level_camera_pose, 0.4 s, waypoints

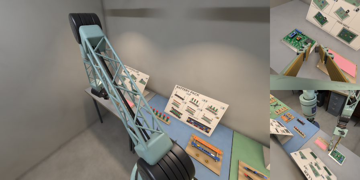R -226 762 879, 22 71 67, 97 -7 -25, 37. Base. Camera 833, 0 62 79, 100 0 0
R443691470522571567597493475037 B500500500

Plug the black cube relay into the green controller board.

R450692468507571570600499492037
